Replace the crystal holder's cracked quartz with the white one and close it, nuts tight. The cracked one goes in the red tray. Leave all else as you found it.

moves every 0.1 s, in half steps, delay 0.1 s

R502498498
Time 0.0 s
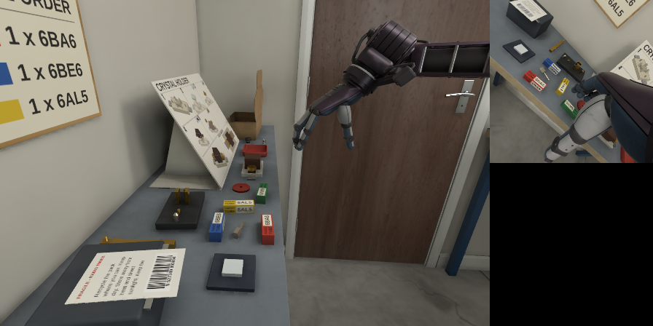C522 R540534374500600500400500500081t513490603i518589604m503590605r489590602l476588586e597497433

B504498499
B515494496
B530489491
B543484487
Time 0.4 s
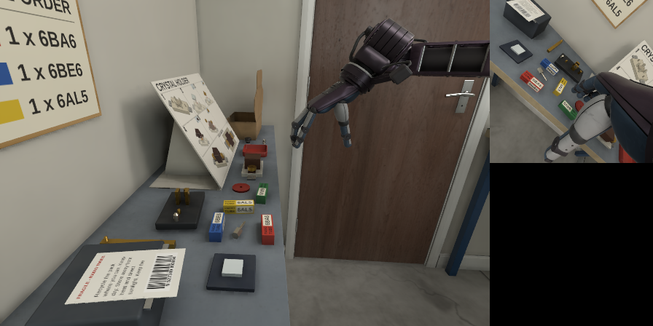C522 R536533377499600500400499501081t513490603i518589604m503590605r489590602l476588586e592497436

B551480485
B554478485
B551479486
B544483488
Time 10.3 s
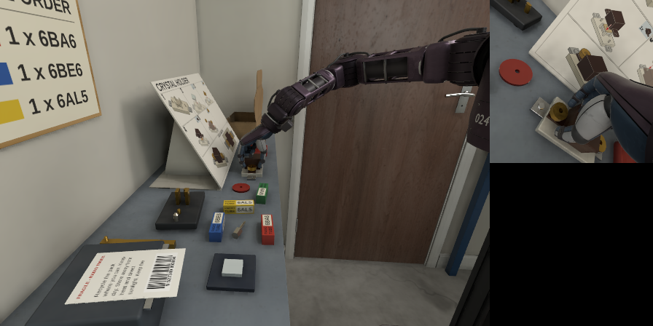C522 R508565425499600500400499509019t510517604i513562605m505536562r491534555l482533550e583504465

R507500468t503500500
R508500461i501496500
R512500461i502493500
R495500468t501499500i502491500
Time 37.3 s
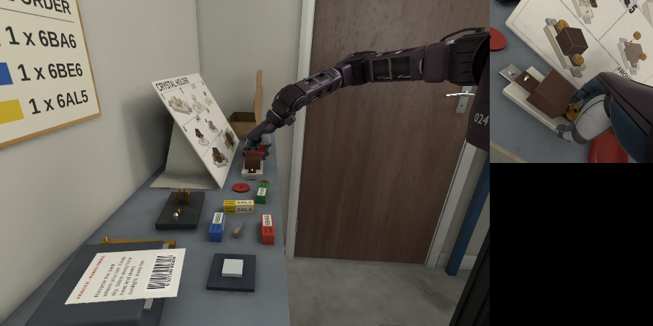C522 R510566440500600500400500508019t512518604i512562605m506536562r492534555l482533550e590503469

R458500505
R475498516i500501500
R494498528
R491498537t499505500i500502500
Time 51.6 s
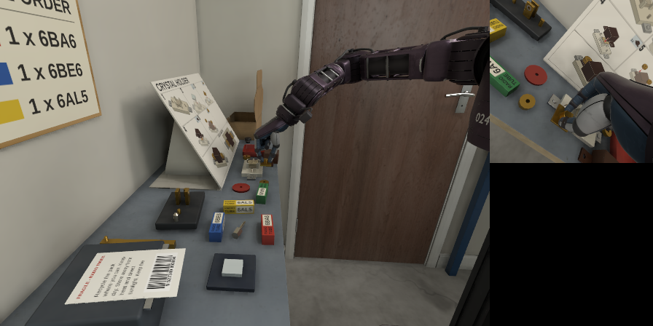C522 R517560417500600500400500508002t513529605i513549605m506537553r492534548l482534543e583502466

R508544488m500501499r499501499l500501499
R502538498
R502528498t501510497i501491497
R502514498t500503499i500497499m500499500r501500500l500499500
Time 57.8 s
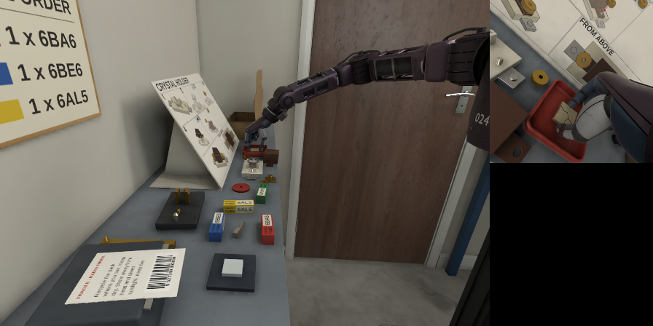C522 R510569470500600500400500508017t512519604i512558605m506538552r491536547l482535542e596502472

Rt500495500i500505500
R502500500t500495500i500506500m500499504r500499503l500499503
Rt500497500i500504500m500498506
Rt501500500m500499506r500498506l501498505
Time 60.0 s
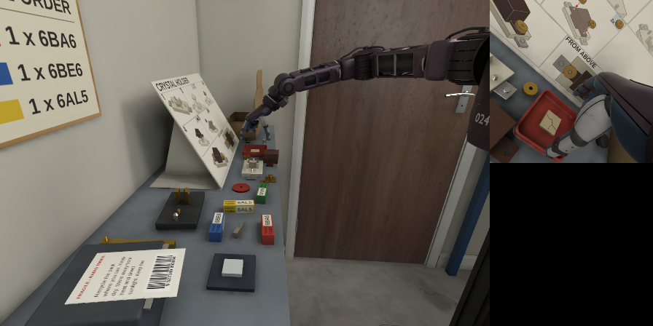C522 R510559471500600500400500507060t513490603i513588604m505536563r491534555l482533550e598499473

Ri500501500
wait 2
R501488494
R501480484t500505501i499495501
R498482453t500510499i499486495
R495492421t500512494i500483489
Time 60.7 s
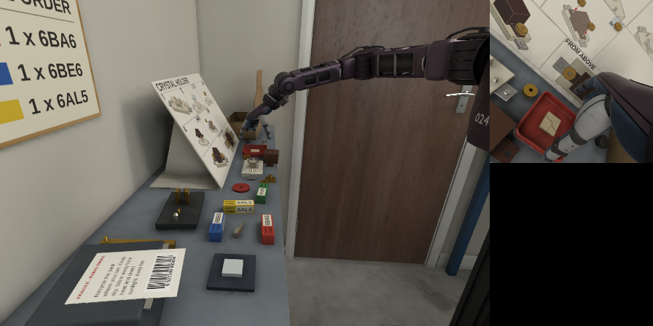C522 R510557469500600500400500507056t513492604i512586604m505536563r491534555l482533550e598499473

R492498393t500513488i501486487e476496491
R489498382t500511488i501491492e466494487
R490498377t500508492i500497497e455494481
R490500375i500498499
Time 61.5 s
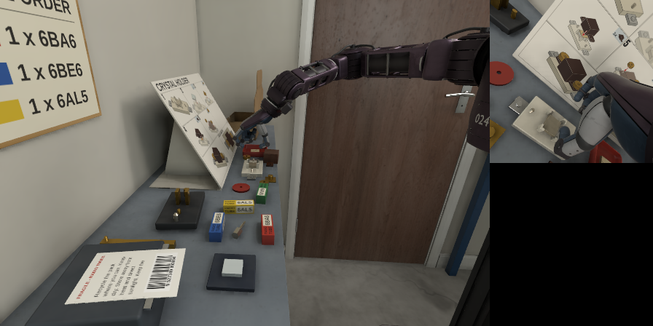C522 R506556426500600500400500507027t513512591i513566591m505536563r491534555l482533550e580499464

R492500377e433504447
R490500375e429504435
R490498375e430502429
R492500375e435508426
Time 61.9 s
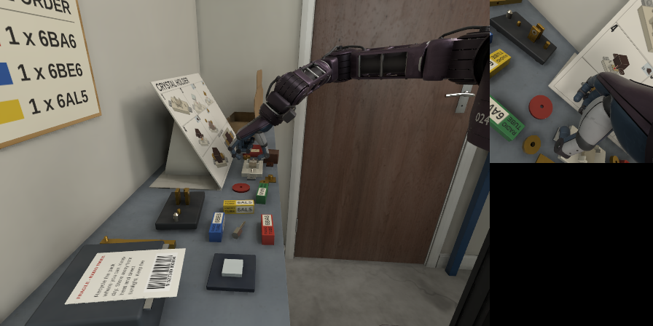C522 R503556403500600500400500507026t513512591i513566591m505536563r491534555l482533550e567500452

R492498377e437508417
R492498377e440496409
R492498377e441472398
R492498377e446462393
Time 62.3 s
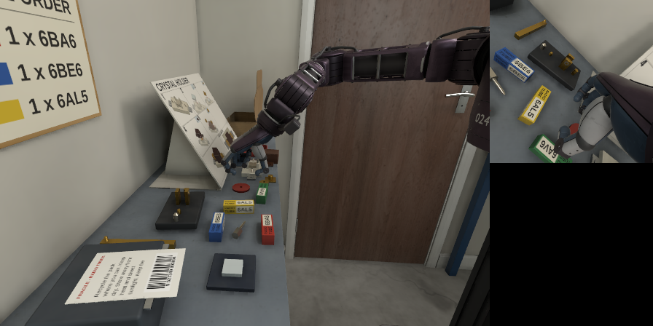C522 R501556379500600500400500507026t513512591i513566591m505536563r491534555l482533550e555499435

R492498375e456466389
R490498375498498500500
R490498375
R493500379e482500385
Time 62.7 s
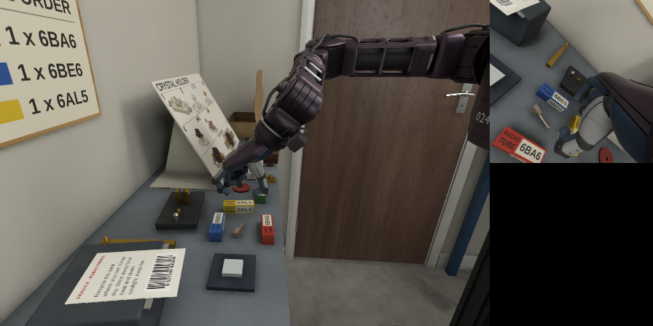C522 R499556356501600500400501506026t513512591i513566591m505536563r491534555l482533550e547496413

R494500385
R494500395500498502500e500520402
R496516423e503548430
R499534455e508562459
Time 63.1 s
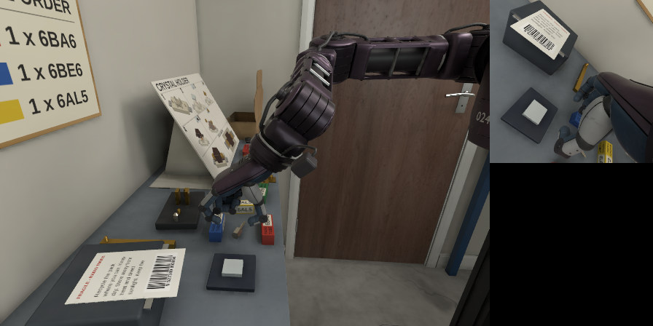C522 R497557334501600500400501505026t513512591i513566591m505536563r491534555l482533550e546499394

R501544484e506558482
R501538496e504542491
R502526500
hold
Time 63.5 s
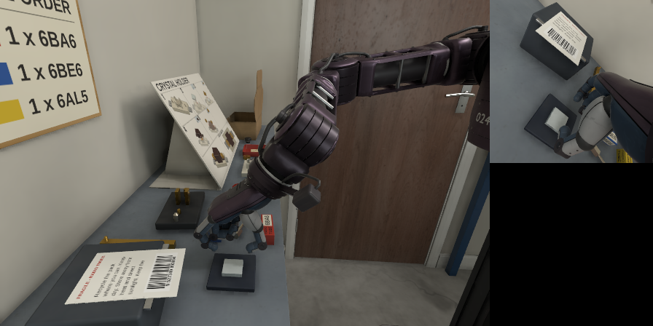C522 R497564331501600500400501505026t513512591i513566591m505536563r491534555l482533550e547508392

R502500500
hold
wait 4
R502500502
hold
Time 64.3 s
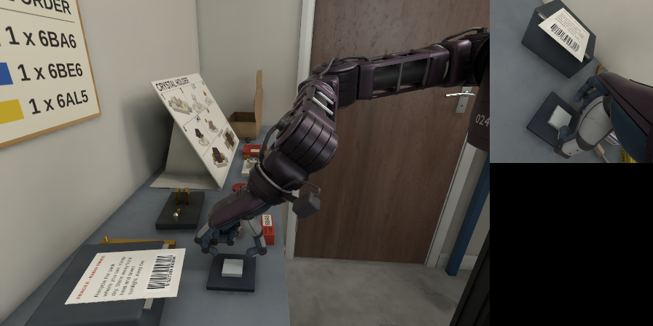C522 R497565331500600500400500505026t513512591i513566591m505536563r491534555l482533550e547508392

hold
hold
R502510500500502500500
R500522502
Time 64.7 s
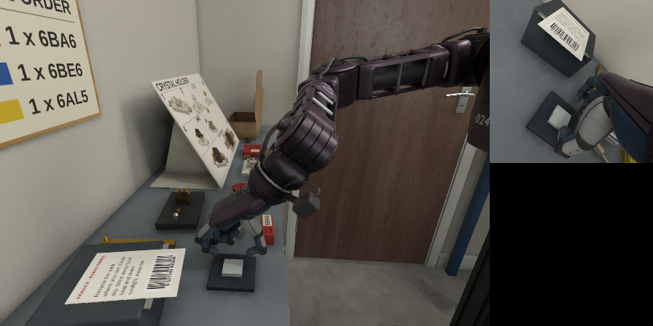C522 R497565331500600500400500505026t513512591i513566591m505536563r491534555l482533550e547508392

R502530502
R502528500
R502522500e505526495
R502518500e508530500
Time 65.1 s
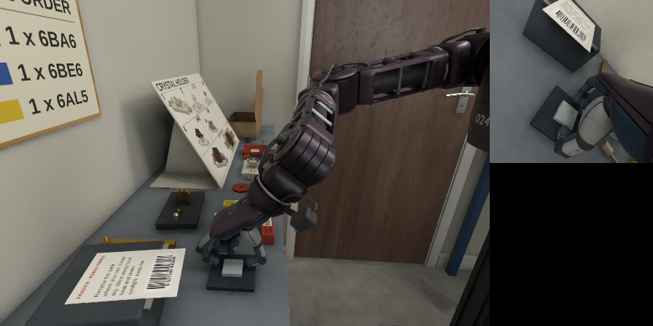C522 R497571331500600500400500506026t513512591i513566591m505536563r491534555l482533550e548512391

R502512500e506522501
Re502508500
hold
Rt501505499i501495500
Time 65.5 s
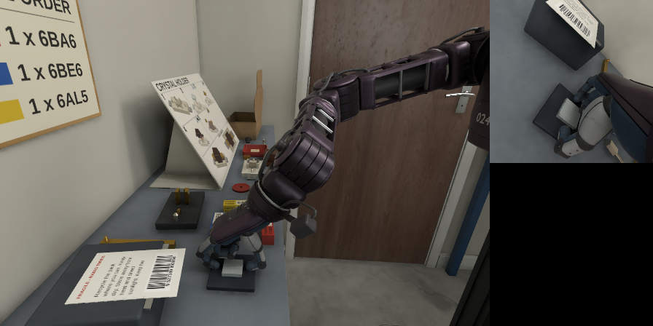C522 R497572332500600500400500506026t513512591i513566591m505536563r491534555l482533550e549515391

Rt501505500
hold
Ri500495500
hold
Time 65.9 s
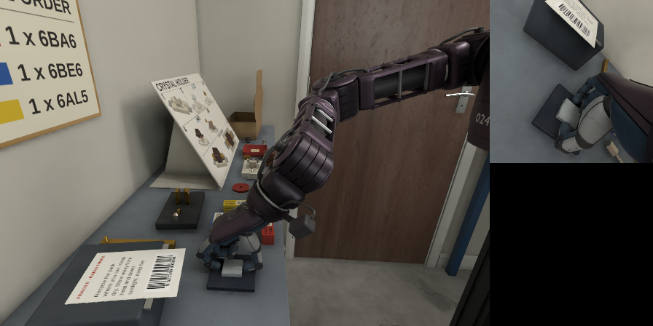C522 R497572332500600500400500506019t514517591i514561591m505536563r491534555l482533550e549515391

Rt500502500i500496501
Rt500502500i500496501
Rt500504500i500495501
Rt500500499i500499500
Rt500502499i500497499m500500498r500500499l500500499
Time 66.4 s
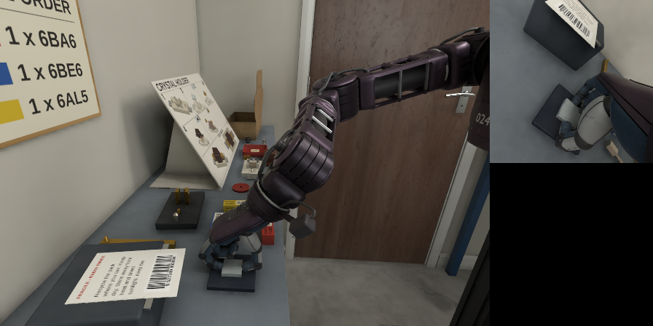C522 R497572332500600500400500506016t514519591i514558592m505536563r491534555l482533550e549515391

Rt501503499i501496498m500500497r500500497l501500498
Rt501504499
Ri501495499m500500497l501500498
Rt500504499m500500497r500500498l500500498
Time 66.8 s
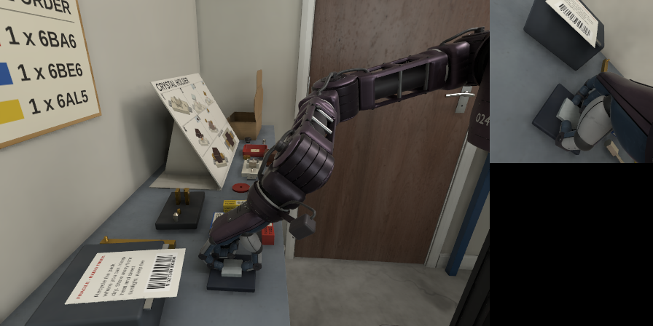C522 R497572332500600500400500506015t514519590i514558591m506536560r491534553l483533548e549515391

Rr500500498
Rm500500497r500500498l500500498
hold
Rt500503499r500501498l500501498
Rm500501498
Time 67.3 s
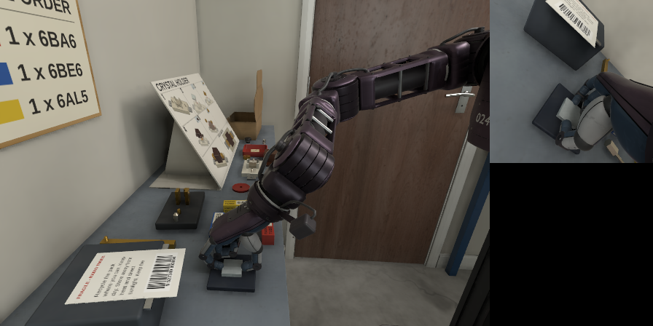C522 R497572332500600500400500506015t514520590i514558591m506536555r492534550l482533545e549515391

hold
R502496500
R502490500
R502478498r500501499l500501500
R502462498
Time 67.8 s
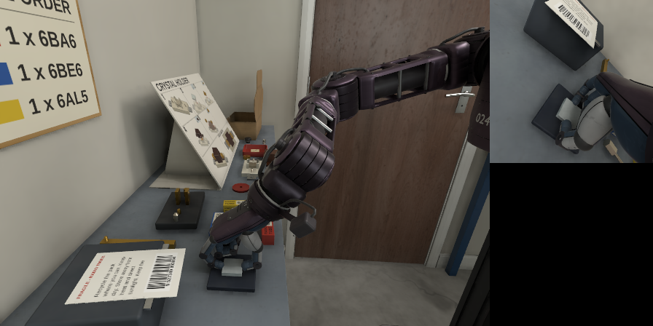C522 R497571332500600500400500506016t514520591i514558591m506537554r492535549l482534544e549514392

R502448502
R502438510
R505444532e489456537
R507466562e489442564
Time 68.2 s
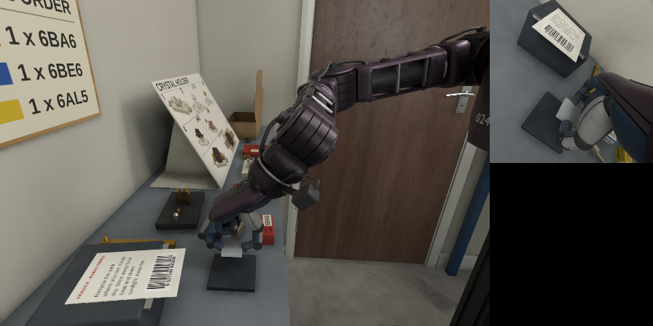C522 R497560334500600500400500506016t514520591i514558591m506537554r492536548l482535544e547508395

R510486596500502500500e492430586
R512498616e501440600
R514498624e511458610
R514498624
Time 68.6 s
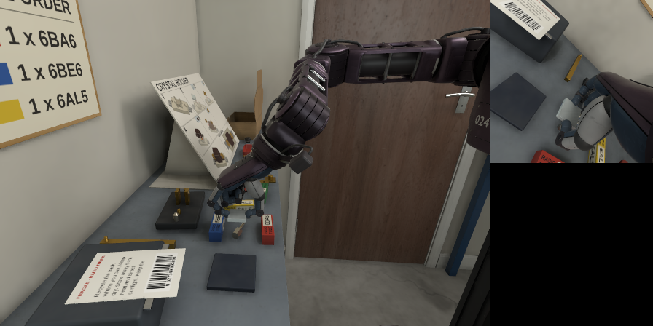C522 R499559354499600499400499507016t514520591i514558591m506537554r492536548l482535544e547497414

R514500624
R514498624502502500500
R514500622e544492599
R514500622
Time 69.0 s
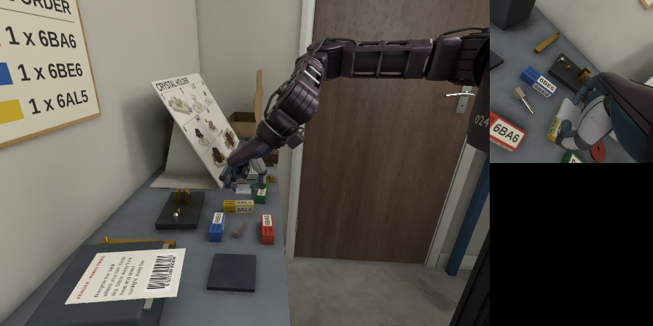C522 R502559378500600500400500507016t514520591i514558591m506537554r492536548l482535544e555496435

R514500622
R514502624
R514500622
R512498622
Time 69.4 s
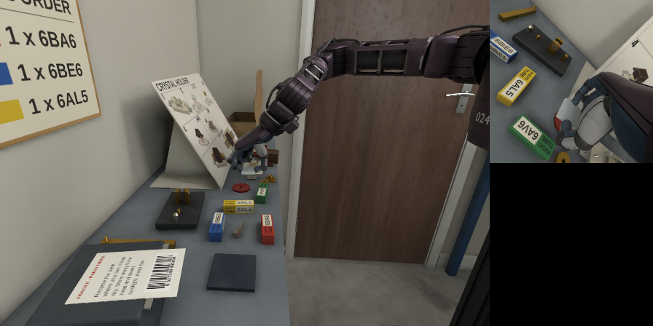C522 R504559402500600500400500507016t514520591i514558591m506537554r492536548l482535544e567495452

R514498622
R512498622500502500500
R511500610
R509504590e548496535
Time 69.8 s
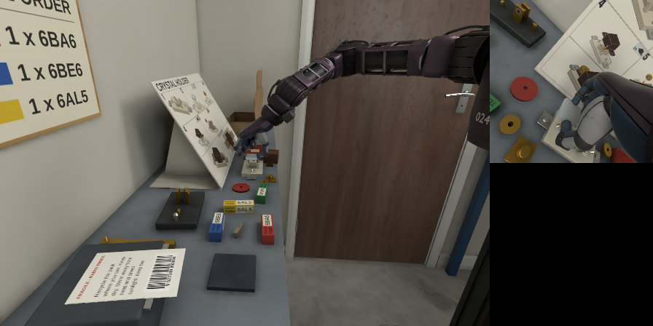C522 R506559425500600500400500508016t514520591i514558591m506537554r492536548l482535544e581496464

R507514560
R504528530
R502536510
R502530500
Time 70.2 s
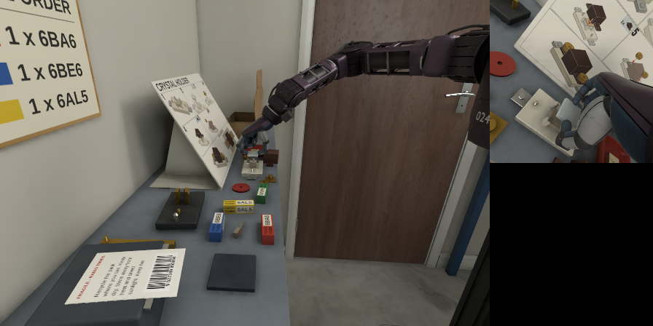C522 R507564433500600500400500508016t514520591i514558591m506537554r492536548l482535544e584497466

R502518498
hold
hold
hold
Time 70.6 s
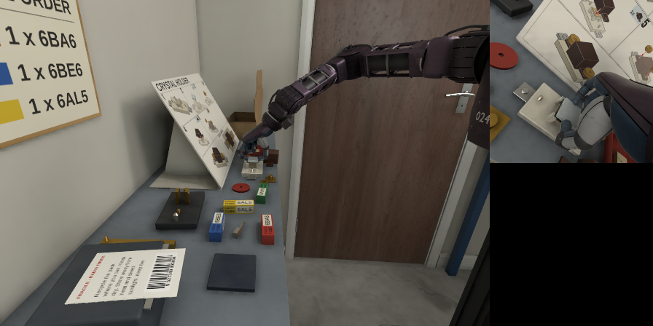C522 R507566433500600500400500508016t514520591i514558591m506537554r492536548l482535544e584498466

hold
hold
hold
R499498496
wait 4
R502500500
hold
R502502500
R502502498
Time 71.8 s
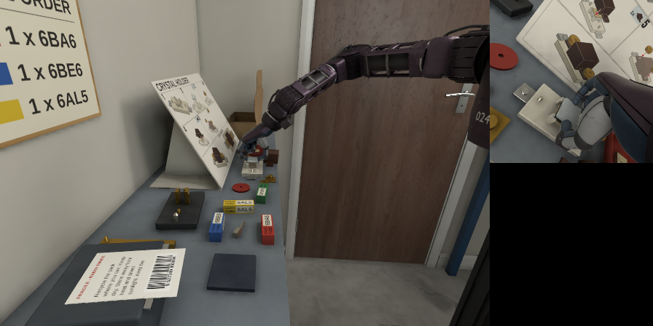C522 R507566433500600500400500508016t514520591i514558591m506537554r492536548l482535544e584498466

R502504498
R502504498
R502504498
hold
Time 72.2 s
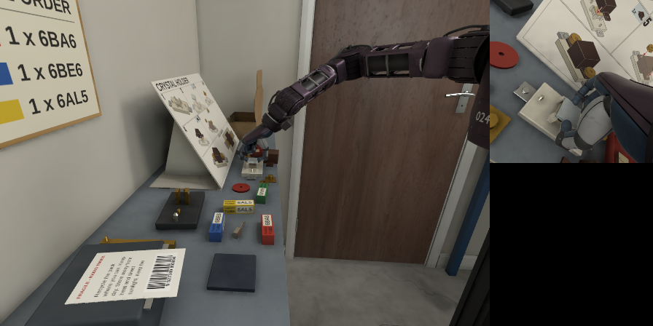C522 R507567433500600500400500508016t514520591i514558591m506537554r492536548l482535544e584499466

hold
hold
R502502498
R502506498
R500508498
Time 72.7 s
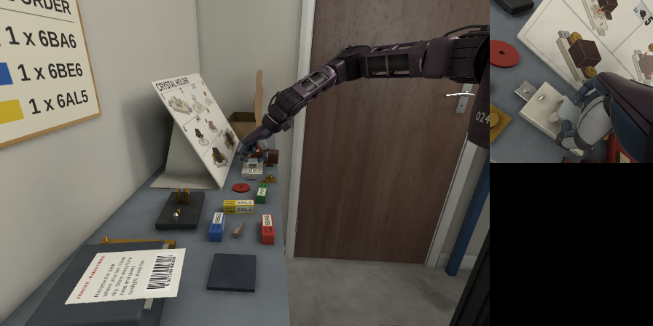C522 R507568433500600500400500508016t514520591i514558591m506537554r492536548l482535544e583499466

R500506498t500502499i500496498
Rt500501500i500499500
R502500500t500499500i500501500
Rt500496500i500503500
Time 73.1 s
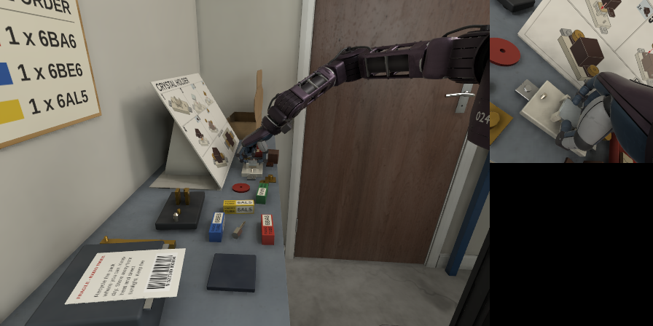C522 R507569433500600500400500508016t514519591i514559592m506537554r492536548l482535544e583499466

Rt500494500i500505500
Rt499493500i499507500m500499504r500498502l500500501
Rt499496500i499505500m500500505r500498503l501498503
Rm500500505r500499502
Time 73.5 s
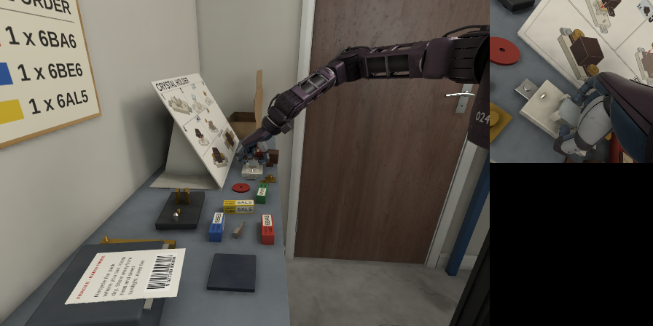C522 R507569433500600500400500508026t513512591i513565592m506537557r492534550l482534545e583500466

R502490498m500500505r500500502l500499502
R502474498r500500502l500500501
R503460495t501505500i501495500r500500504l500500503
R506454491
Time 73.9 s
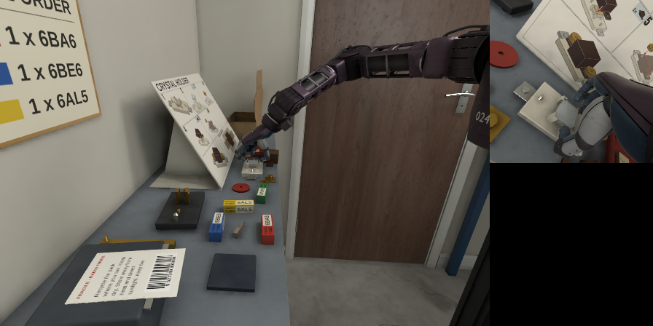C522 R507565433500600500400500508025t513513591i513565592m506537562r492534553l482533548e584498466

R517460474i500495500
R532476450i500495500r500500501e498488502
R544490429e493494495
R550498420t500501500
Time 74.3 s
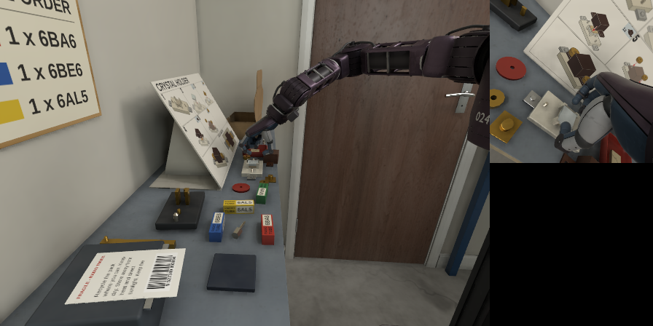C522 R512560425499600500400499508018t514517591i514558592m506537562r492534555l482533550e584496466

R544502429500502498500t500503500
R534512450t499500500i500499500
R518520470t500503499i501496499m500500499r500500499l500500499
R510528488t500500499i500499500m500500501r500500501l501500500
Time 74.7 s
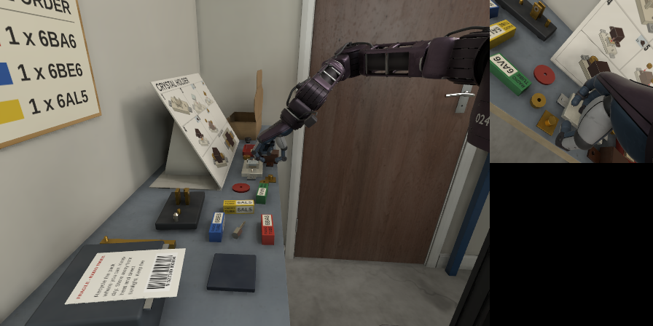C522 R519562415500600500400500509015t514519591i514557591m506537562r492534555l482533550e582497465

R503524495t500504499i500497499m500500499r500500499l500500499
R502514498t500501500i499502500m500500501r500500501l500500501
Ri500502500
hold
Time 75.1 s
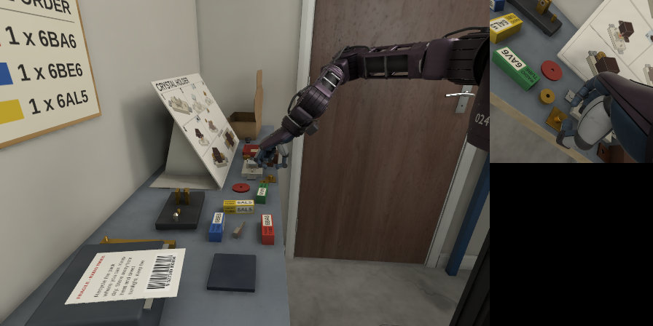C522 R519565415500600500400500509013t514521590i514556591m506537562r492534556l482533550e581499464

hold
R500516502500498502500
R499530504500496502500
R498538502500496500500
R500532500t501505500i500495500
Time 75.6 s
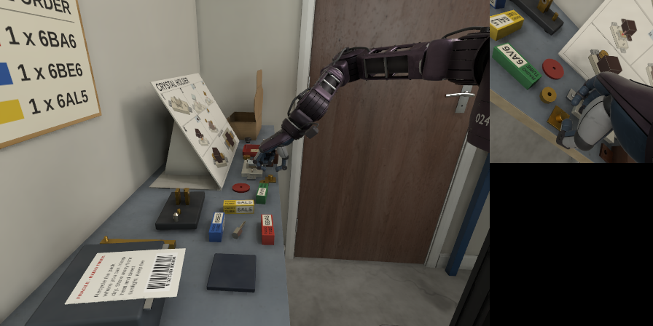C522 R519569415500600500400500507013t514521590i514557591m506537562r492534556l482533550e581501464

R502520498
hold
Ri500495500
R502500498i501495500
